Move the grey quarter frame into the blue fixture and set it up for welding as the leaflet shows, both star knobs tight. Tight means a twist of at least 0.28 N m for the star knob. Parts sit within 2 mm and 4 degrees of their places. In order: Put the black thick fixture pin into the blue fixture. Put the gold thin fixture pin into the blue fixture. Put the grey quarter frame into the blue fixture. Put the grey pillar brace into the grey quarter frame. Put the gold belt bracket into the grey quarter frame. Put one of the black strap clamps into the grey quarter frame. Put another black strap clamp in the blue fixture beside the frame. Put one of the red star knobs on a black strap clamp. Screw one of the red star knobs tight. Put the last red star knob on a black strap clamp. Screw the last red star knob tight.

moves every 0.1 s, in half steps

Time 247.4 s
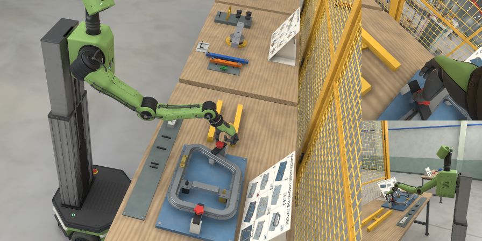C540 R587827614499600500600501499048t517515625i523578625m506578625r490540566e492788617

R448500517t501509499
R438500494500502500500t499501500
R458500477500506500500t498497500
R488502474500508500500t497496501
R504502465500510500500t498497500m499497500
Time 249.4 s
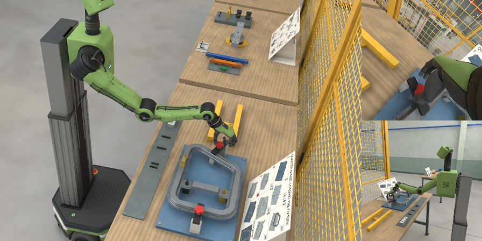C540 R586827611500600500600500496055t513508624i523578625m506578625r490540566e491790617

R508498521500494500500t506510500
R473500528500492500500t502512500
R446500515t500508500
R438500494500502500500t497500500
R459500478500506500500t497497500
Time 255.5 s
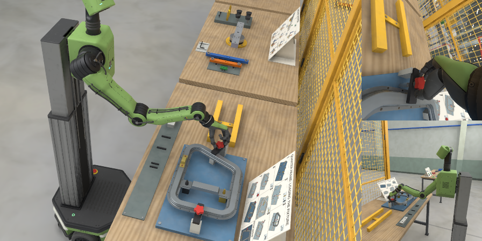C540 R581828608520590462588500548038t515520624i524574625m506574625r490540566e482800620

Rt500504500i500501500
Rt500504500i500501500m500496500
Rt500499500m500496500
Rm500496500
R500500500m500495500
Rt501508499i500497500m500498499
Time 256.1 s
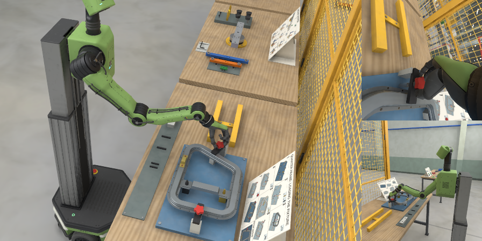C540 R581828608520590462588500548035t515521624i524574625m506567626r490540566e482800620

Rt502521495i499490498m500492497r500500498
Rt503531490i498485497m500487494r500500497
R500498500504504502500t502523493i499488497m500489495
R500496500511510504500t503525492i499487497m499488495r500500497
R502494499518520507500t505528490i498485496m499486494r500500497
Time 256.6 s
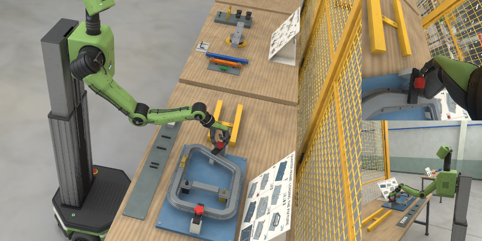C540 R581828608518592464589500545029t513526624i524572625m506566624r490540562e482799620

R503494498524530509500t506532488i498484496m499485494
R504494495530538510500t508532488m500485494r500500497
R502492493534546509500
R501494492538552507500t511533487i497486496r500501497
R501494492538556504500
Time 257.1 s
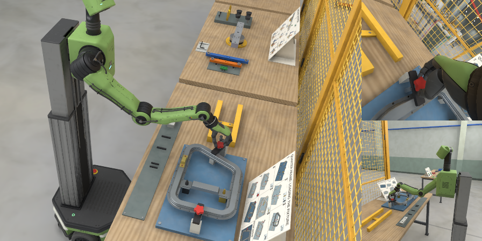C540 R582827608501600492600499506027t506526623i524570625m507566624r490541557e486795617

R498496491540558500500t515533487
R496498491539558495500t518533487i498488497r500501499
R496498491537556492500
R494500492537554489500t522532488m498482493r500501499
R494502492535550486500
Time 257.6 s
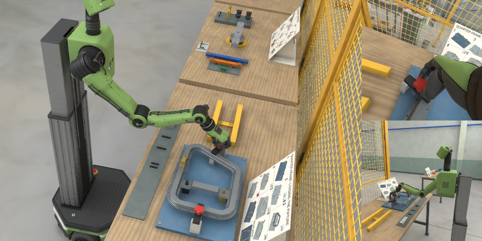C540 R581827608512597523591499459026t502528622i523568625m508570625r490543556e483798615

R492502493534546485500t526531487m497479491
R493504498531538484500t515529490i499489497m497482493
R497502502525530483500
R499502506518522487500
R499502506513516490500
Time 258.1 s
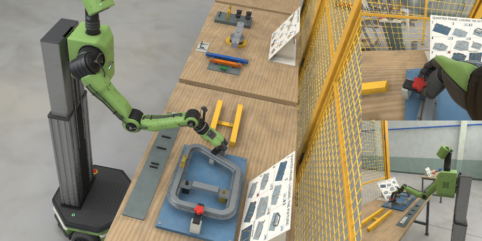C540 R580827607531587537576500435019t501534620i524568625m505568625r490543556e476805615

R501502504510510493500t517522492i498488495
Rt517526491i497482494m501479493
hold
R505500506502502499500t517525492i496480494m500482494
hold
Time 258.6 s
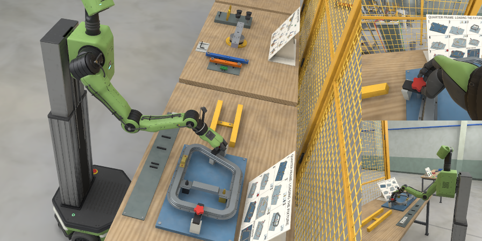C540 R580827606534586538574501433016t502535621i525568625m505565625r490543556e475806615

Rt518526490
R503502508
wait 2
R506500505t510512497i498489497m501496498
Rt500499501i500499500m500504501
Rt500497501i500501500m500505501
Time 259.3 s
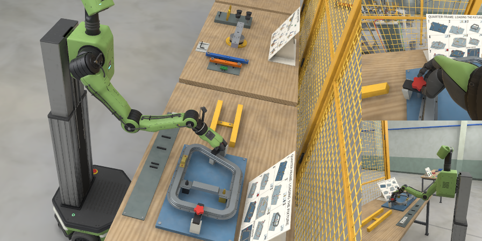C540 R580827607534586539574501433014t501536620i526570626m504560624r490543556e475806615

Rt500496501i499502500m500506501
R505500504t501495501i499503500m500506501
Rt505487502i499507499m501512501r500499502
Rt511475503i499514499m501521502r500499505
Rt514474503i499510500m503525502r500499505
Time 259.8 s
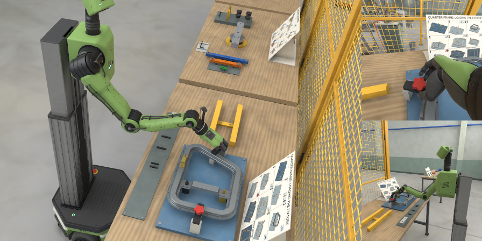C540 R581827607535585539574500432047t507517623i524582625m505577625r490542559e474806615

Rt515479501i500504500m502515500r500499506
Rt507495501i500499500m501502500r500499505
Rt501504501m500496500r500499504
Rt499507501
Rr500500501
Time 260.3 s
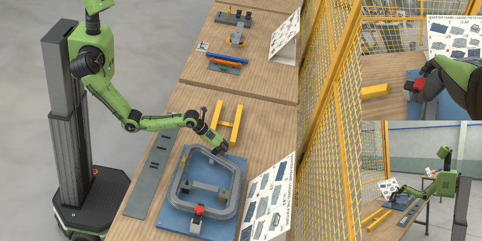C540 R581827607535585539574500433058t515510625i524583625m506583625r490540565e475806615

hold
R500498500
hold
R500490500
R501476502
